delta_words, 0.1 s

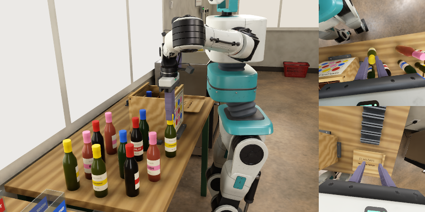R 103 373 1737, 0 100 0, 31 0 95, 50. L 32 433 1098, 0 100 0, -30 0 -95, 26. Base. Camera 614, -1 34 94, 100 3 0

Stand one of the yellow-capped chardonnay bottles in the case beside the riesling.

L up 3 close 26 B500500500
